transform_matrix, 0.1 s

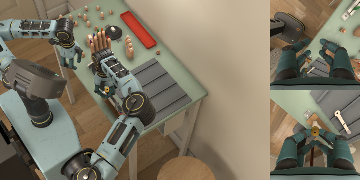R 360 140 863, -6 -6 -100, 70 -71 0, 16, tips 18 -16 130, 19 17 130, -19 5 130, -19 -4 130. L 319 335 900, 0 0 -100, 84 54 0, 23, tips 19 20 131, 19 -20 131, -19 -20 131, -19 19 131. Base. Camera -35 -615 2227, 31 43 -85, 80 -59 -1
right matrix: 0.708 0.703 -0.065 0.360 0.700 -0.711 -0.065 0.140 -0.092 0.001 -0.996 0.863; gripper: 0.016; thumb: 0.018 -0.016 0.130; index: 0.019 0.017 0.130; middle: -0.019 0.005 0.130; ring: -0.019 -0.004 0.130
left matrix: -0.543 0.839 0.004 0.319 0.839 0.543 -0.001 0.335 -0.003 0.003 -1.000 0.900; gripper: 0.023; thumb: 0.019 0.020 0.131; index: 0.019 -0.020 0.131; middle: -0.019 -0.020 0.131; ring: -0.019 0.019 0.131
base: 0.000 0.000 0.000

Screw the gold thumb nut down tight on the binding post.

right matrix: 0.793 0.604 -0.074 0.359 0.602 -0.797 -0.057 0.143 -0.093 0.001 -0.996 0.863; gripper: 0.001; thumb: 0.019 0.013 0.114; index: 0.017 -0.027 0.095; middle: -0.019 -0.033 0.096; ring: -0.019 0.034 0.096
left middle: -0.019 -0.019 0.131
